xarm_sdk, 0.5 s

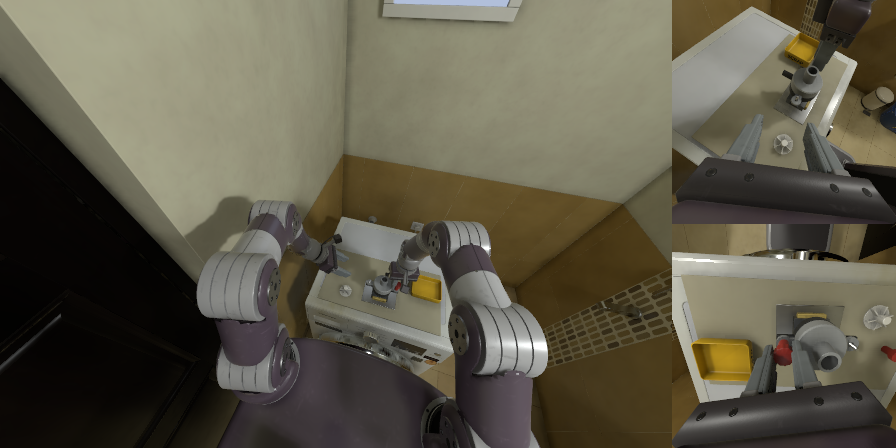R 461 -76 126, -1 0 -100, -24 97 1, 25. L 443 131 179, 28 -64 -72, -92 -40 0, 57. Base. Camera -5 26 919, 64 21 -74, 31 -95 0
right.set_servo_cartesian([460.5, -76.1, 125.7, 179.6, -0.3, -166.3])
right.set_gripper_position(222)
left.set_servo_cartesian([442.9, 130.7, 178.6, -179.9, -44.1, -66.4])
left.set_gripper_position(514)
base.move(0.0, 0.0, 0.0)

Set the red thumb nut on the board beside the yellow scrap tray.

right.set_servo_cartesian([460.7, -76.0, 125.6, 179.9, 0.2, -102.2])
right.set_gripper_position(0)
left.set_servo_cartesian([442.9, 131.0, 178.5, -179.9, -44.1, -66.4])
base.move(0.1, 0.0, 0.0)
